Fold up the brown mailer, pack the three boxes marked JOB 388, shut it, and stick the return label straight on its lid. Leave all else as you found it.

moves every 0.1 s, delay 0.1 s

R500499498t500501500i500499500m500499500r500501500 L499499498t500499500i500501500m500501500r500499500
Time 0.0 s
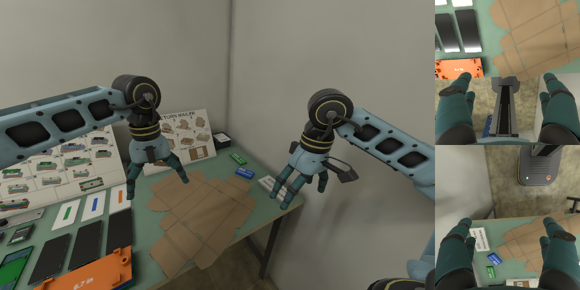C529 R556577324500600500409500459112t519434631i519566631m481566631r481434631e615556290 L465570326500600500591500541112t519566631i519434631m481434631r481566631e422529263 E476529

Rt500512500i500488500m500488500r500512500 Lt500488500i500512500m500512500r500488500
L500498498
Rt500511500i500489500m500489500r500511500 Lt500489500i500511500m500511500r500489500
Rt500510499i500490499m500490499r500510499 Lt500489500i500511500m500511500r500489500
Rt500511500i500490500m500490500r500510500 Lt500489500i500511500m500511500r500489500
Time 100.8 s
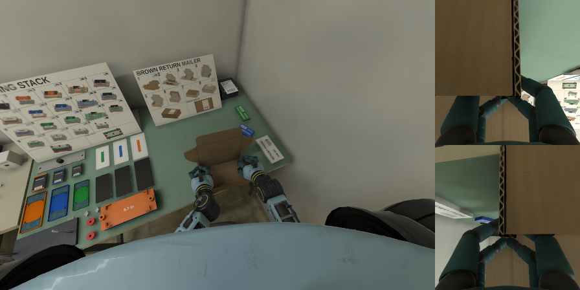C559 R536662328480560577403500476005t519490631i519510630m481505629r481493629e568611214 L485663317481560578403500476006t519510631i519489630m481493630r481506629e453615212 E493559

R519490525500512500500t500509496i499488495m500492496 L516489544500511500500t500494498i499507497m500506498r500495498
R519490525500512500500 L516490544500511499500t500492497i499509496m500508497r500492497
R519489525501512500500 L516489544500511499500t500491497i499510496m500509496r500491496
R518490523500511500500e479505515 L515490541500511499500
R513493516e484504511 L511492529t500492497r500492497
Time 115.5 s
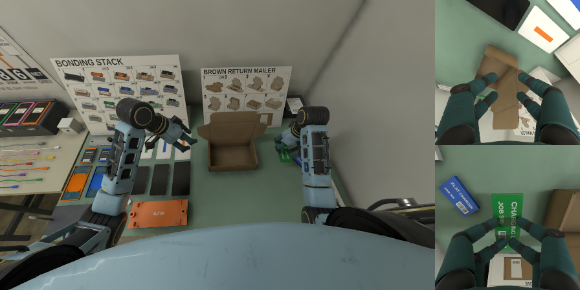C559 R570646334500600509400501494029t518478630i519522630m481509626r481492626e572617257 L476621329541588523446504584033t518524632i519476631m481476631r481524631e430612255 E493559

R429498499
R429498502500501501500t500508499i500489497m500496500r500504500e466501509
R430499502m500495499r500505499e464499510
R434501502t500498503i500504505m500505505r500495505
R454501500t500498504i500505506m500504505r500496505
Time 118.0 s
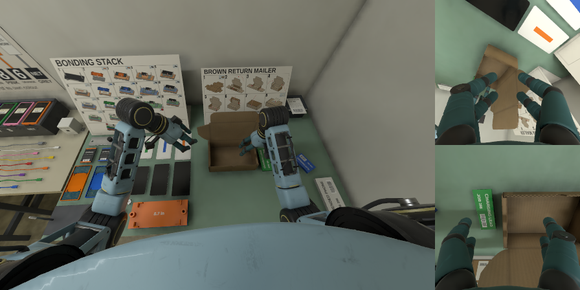C559 R550646330499600505400499494112t519434631i519566631m481566631r481434631e563617257 L476621328541588523446504584033t518524632i519476631m481476631r481524631e430612255 E493559

R562505485495498499500e527499491
R547513494
R530523505
R514530514
R505533518
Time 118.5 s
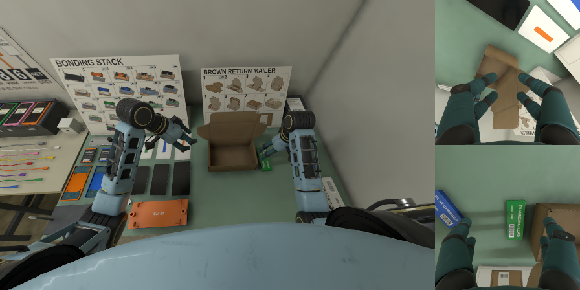C559 R567651329499600500400499492112t519434631i519566631m481566631r481434631e570617255 L476621329541588523446504584033t518524632i519476631m481476631r481524631e430612255 E493559

R501525513
R500514507
hold
R500501500500500500500
hold
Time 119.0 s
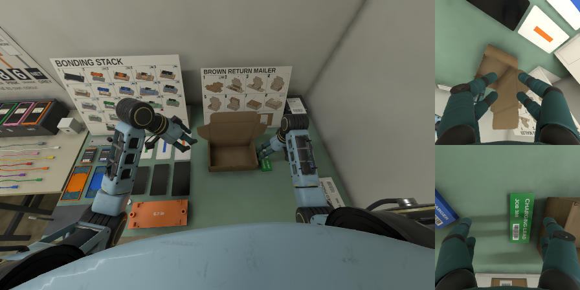C559 R568658333500600500400500492112t519434631i519566631m481566631r481434631e571617257 L476621328541588523446504584033t518524632i519476631m481476631r481524631e430612255 E493559

hold
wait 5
R500500499
hold
hold
hold
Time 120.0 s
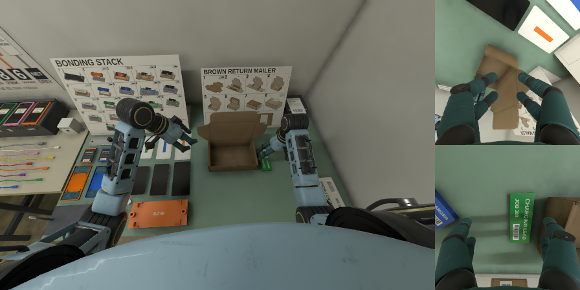C559 R568659333500600500400500492112t519434631i519566631m481566631r481434631e571617258 L476621328541588523446504584033t518524632i519476631m481476631r481524631e430612255 E493559

R500508499
R500516499
R500521499
R500521499500501500500
R500519499
R500517499
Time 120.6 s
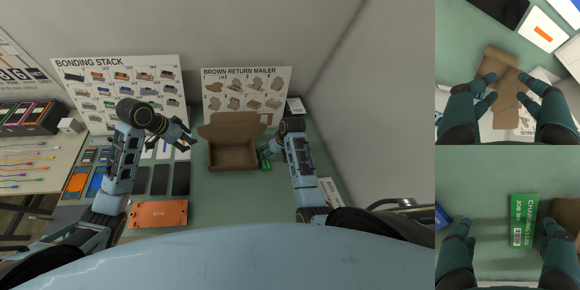C559 R568665333500600500400500493112t519434631i519566631m481566631r481434631e571617257 L476621328541588523446504584033t518524632i519476631m481476631r481524631e430612255 E493559

R500512499
hold
hold
hold
hold
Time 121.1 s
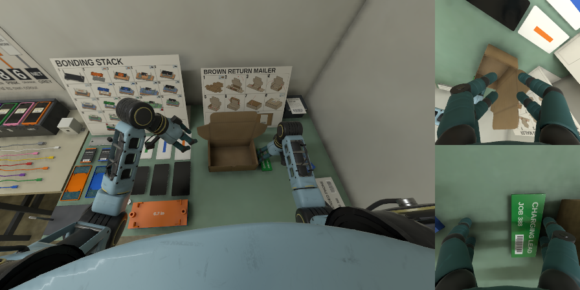C559 R568669333500600500400500493112t519434631i519566631m481566631r481434631e571617257 L476621328541588523446504584033t518524632i519476631m481476631r481524631e430612255 E493559

R500499499t500505500i500495500m500495500r500505500
hold
hold
Rt500504500i500496500m500496500r500504500
Rt500504500i500496500m500496500r500504500
Ri500496500m500496500r500504500
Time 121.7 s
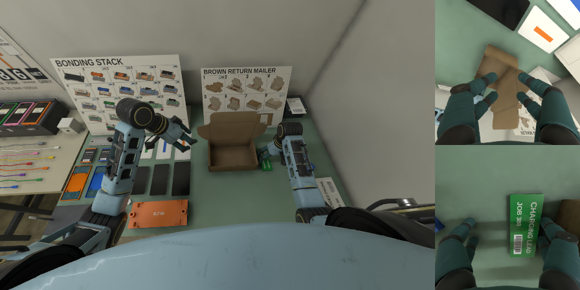C559 R568669333500600500400500493103t519440632i519560631m481560631r481440632e571617257 L476621328541588523446504584033t518524632i519476631m481476631r481524631e430612255 E493559

Rt500504500i500496500m500496500r500504500
Rt500504500i500496500m500496500r500504500
Ri500496500m500496500
Rt500503499i500496499m500496499r500503499
Rt500503500i500496500m500496500r500503500
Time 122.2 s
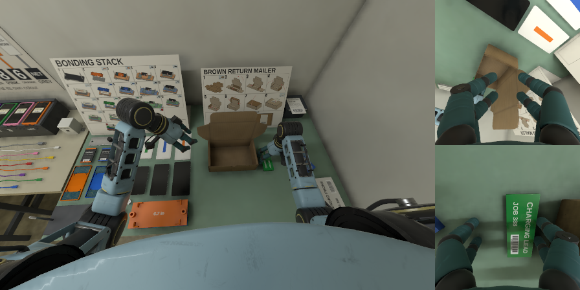C559 R568669333500600500400500493091t519447631i519553631m481554631r481446632e571617257 L476621328541588523446504584033t518524632i519476631m481476631r481524631e430612255 E493559

Rt500504500i500496500m500496500r500504500
Rt500505500i500495500m500495500r500505500
hold
Rt500504500i500496500m500496500r500504500
Rt500505500i500495500m500495500r500504500
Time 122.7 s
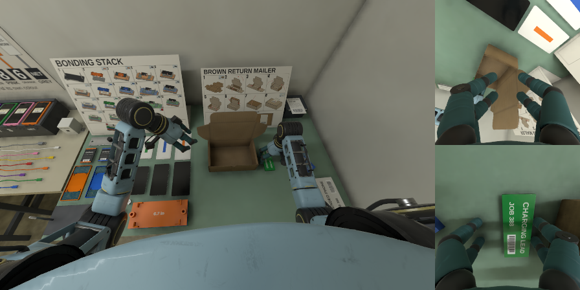C559 R568669333500600500400500493080t519452631i519548631m481548631r481451631e571617257 L476621328541588523446504584033t518524632i519476631m481476631r481524631e430612255 E493559

Rm500495500r500505500
Rt500504500i500495500m500495500
Rt500505500i500495500m500495500r500504500
Rt500505500i500495500m500495500r500505500
Rt500505500i500495500m500495500
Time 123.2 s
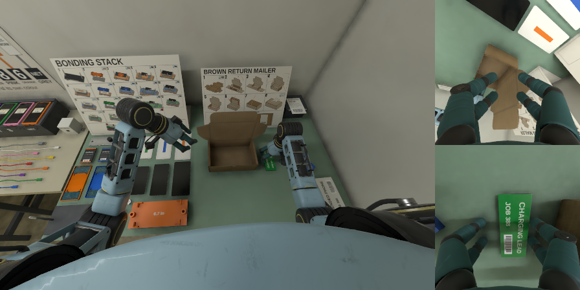C559 R568669333500600500400500493066t519460631i519542631m481542631r481457631e571617257 L476621328541588523446504584033t518524632i519476631m481476631r481524631e430612255 E493559

Rt500505500i500495500m500495500r500505500
Rt500505500i500495500m500495500r500505500
Rt500505500i500495500m500495500r500505500
Rt500505500i500495500m500495500r500505500
Rt500505500i500495500m500495500r500505500
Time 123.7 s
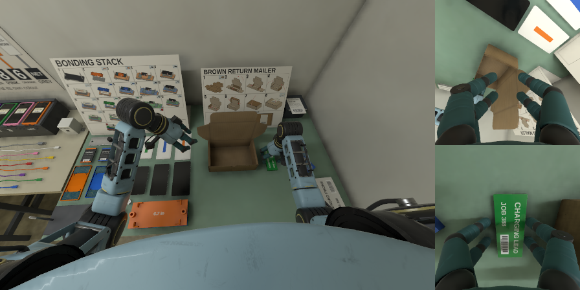C559 R568669333500600500400500493053t519467631i519535631m481535631r481464631e571617257 L476621328541588523446504584033t518524632i519476631m481476631r481524631e430612255 E493559

Rt500505500i500495500m500495500r500505500
Rt500505500i500495500m500495500r500505500
Rt500505500i500495500m500495500r500505500
Rt500500499i500500499m500499500r500505500
Rr500505500
Rt500505499i500493499m500493499r500506499
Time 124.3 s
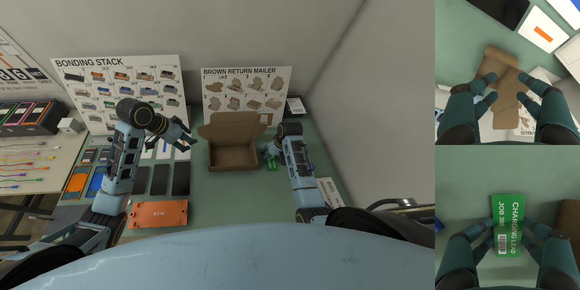C559 R568669333500600500400500493047t519470631i519533631m481532631r481470632e571617257 L476621328541588523446504584033t518524632i519476631m481476631r481524631e430612255 E493559

Rt500510498i500486497m500486497r500511497
Rt500513497i500480496m500480495r500517495
Rr500517495
Ri500482496
Rt500511498r500516496
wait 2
R500488495
R500474492e499501495
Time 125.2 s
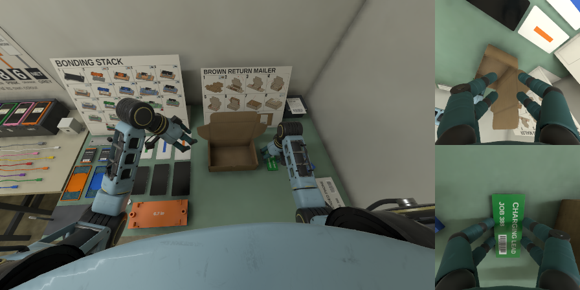C559 R568669333500600500400500493042t519472631i519530631m481530631r481472631e571617257 L476621328541588523446504584033t518524632i519476631m481476631r481524631e430612255 E493559

R500458491e500501498
R498448492e499500503
R490446495
R478450497e506496514
R461465498e503497515
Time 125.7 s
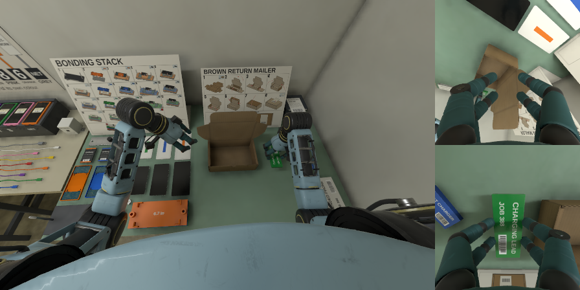C559 R565650331500600501400500493042t519472631i519530631m481530631r481472631e570617257 L476621328541588523446504584033t518524632i519476631m481476631r481524631e430612255 E493559

R447481498e495498513
R437494498499501500500
R433499498
R431503501
R432505504500501501500
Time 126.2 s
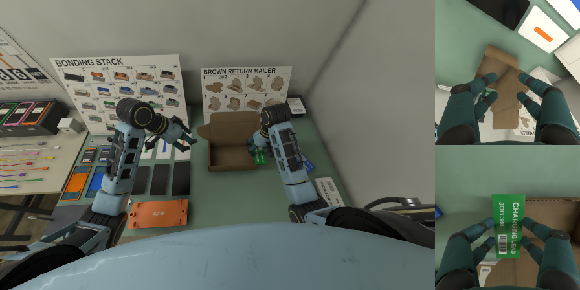C559 R542646330501600500400501494042t519472631i519530631m481530631r481472631e565616262 L476621328541588523446504584033t518524632i519476631m481476631r481524631e430612255 E493559

R433509509
R438511511
R455509509
R474504505
R490501502
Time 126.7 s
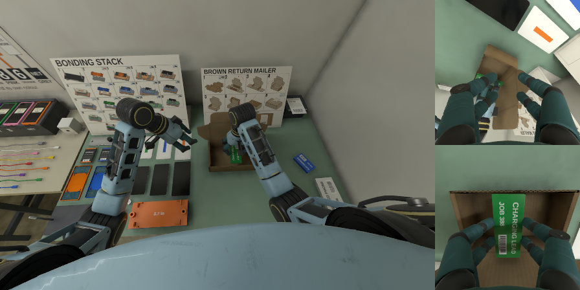C559 R521649334500600499400500495042t519472631i519530631m481530631r481472631e554614267 L476621328541588523446504584033t518524632i519476631m481476631r481524631e430612254 E493559

hold
hold
R501500499501500500500
hold
hold
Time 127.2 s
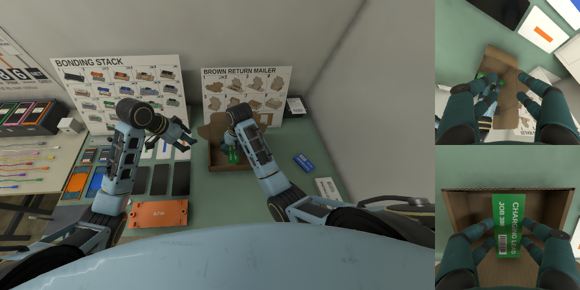C559 R520650334500600500400500495042t519472631i519530631m481530631r481472631e553614268 L476621328541588523446504584033t518524632i519476631m481476631r481524631e430612255 E493559

R500512499
R500525500
R500535500
R501538500
R501534500e498501496
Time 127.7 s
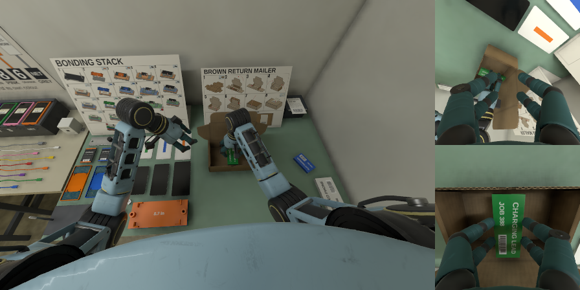C559 R520659335500600500400500495042t519472631i519530631m481530631r481472631e554614266 L476621328541588523446504584033t518524632i519476631m481476631r481524631e430612255 E493559

R501528501
R500520502
R500514503
hold
hold
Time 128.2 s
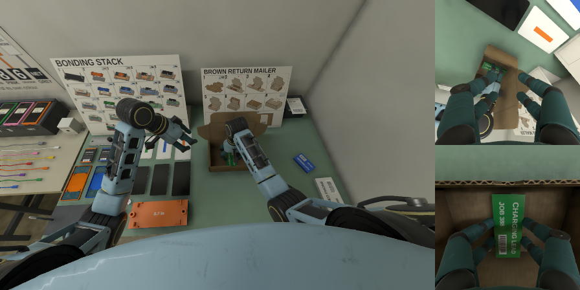C559 R520667336500600500400500495042t519472631i519530631m481530631r481472631e553614266 L476621328541588523446504584033t518524632i519476631m481476631r481524631e430612255 E493559

hold
hold
R500501499t500508498i500486497m500487497r500512497
Rt500503499i500495499m500495499r500504499
Rt500499500i500501500m500501500r500499500
R500499499t500497500i500503500m500503500r500497500
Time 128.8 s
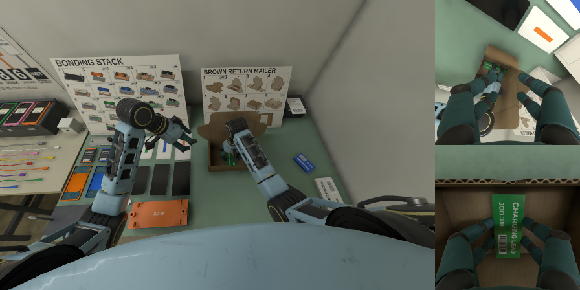C559 R520668336500600500400500495044t519471631i519531631m481531631r481471631e553614266 L476621328541588523446504584033t518524632i519476631m481476631r481524631e430612255 E493559

R500497499t500495500i500505500m500505500r500495500
R501493499t500482500i500517500m500517500r500483500
R501478498t500472500i500528500m500528500r500472500
R501462496t500471501i500527501m500531500r500471501
R502450495i500521499m500522499r500477499
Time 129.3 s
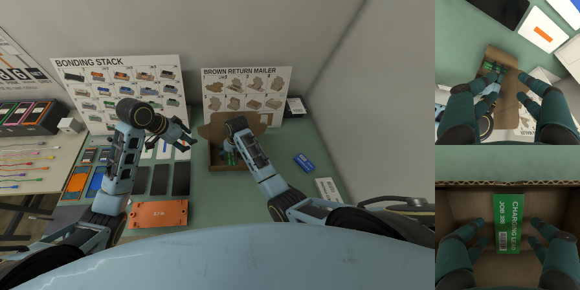C559 R520663336500600500400500495094t519445632i519555632m481555632r481447632e553614266 L476621328541588523446504584033t518524632i519476631m481476631r481524631e430612254 E493559

R506446494t500489499i500511499r500487499
R523455495499503500500
R541468496499505500500m500501500
R557482497499508500500t500499500
R566491497500509500500e527504491
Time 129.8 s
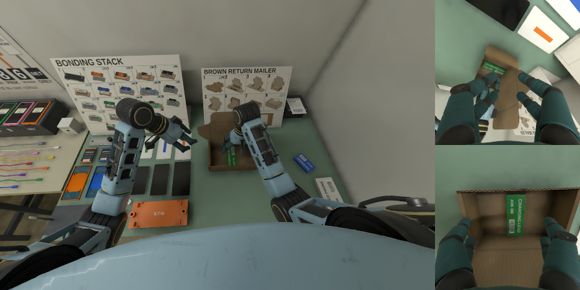C559 R528647334500600500400500498112t519434631i519566631m481566631r481434631e556615267 L476621328541588523446504584033t518524632i519476631m481476631r481524631e430612255 E493559

R569496496500509500500e528504489
R570498497500509499500e528502490
R570499497500509499500e528501491
R571500497500510499500
R571500496500512499500
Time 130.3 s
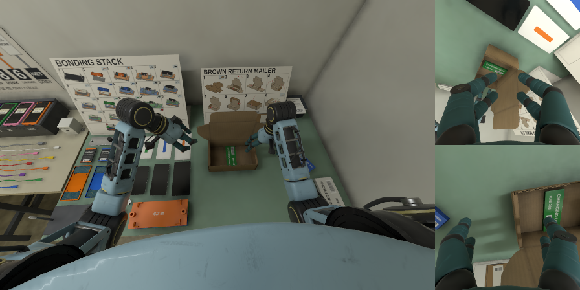C559 R558646334499600500401499512112t519434631i519566631m481566631r481434631e569616262 L476621328541588523446504584033t518524632i519476631m481476631r481524631e430612255 E493559

R570501495500515499500
R570503494500522499500
R569505492500530499500
R567507489500538499500e507499496
R564508488500544499500e501500498
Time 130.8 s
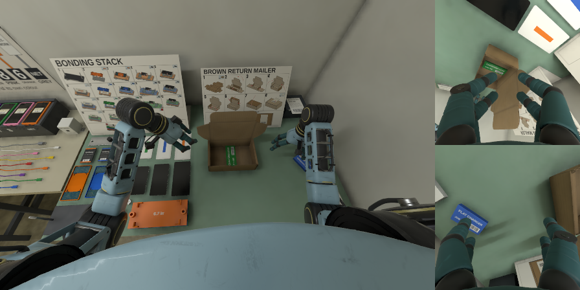C559 R585647332499600500410499543112t519434631i519566631m481566631r481434631e577615259 L476621328541588523446504584033t518524632i519476631m481476631r481524631e430612255 E493559

R561511486500548499500
R556514487500547499500
R542523489500536499500
R526530493500523499500
R512525496500512499500
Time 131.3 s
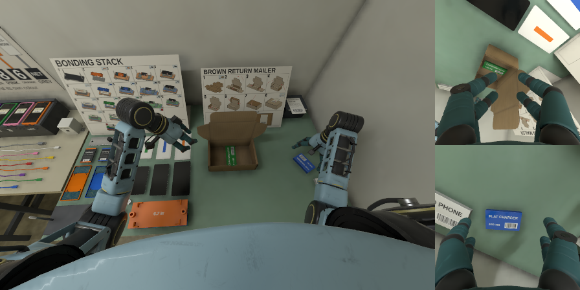C559 R605654328499600500445499584112t519434631i519566631m481566631r481434631e576615258 L475621328541588523446504584033t518524632i519476631m481476631r481524631e430612255 E493559

R504515497
hold
hold
hold
R499500500500500500500
hold
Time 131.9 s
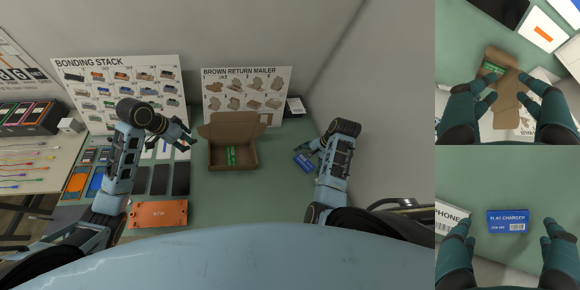C559 R607658327500600500449500586112t519434631i519566631m481566631r481434631e576616258 L476621328541588523446504584033t518524632i519476631m481476631r481524631e430612255 E493559

hold
R500508500t500505500i500494500m500495500r500505500
R500516500500499500500
R500521500t500505500r500505500
R500521500t500501500i500499500m500499500r500501500
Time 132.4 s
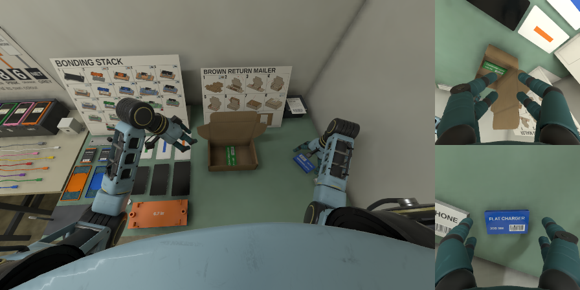C559 R607661327500600500449500586108t519438631i519562631m481563631r481437631e576616258 L476621328541588523446504584033t518524632i519476631m481476631r481524631e430612255 E493559

R500519500500499500500t500505501i500493502m500494502r500507502
R500516499t500502500i500499500m500498500r500502500
R499511499t500504501i500493501m500494501r500507501
Rt500507502i500487502m500488502r500512502
Rt500499499i500502499m500501499r500498499
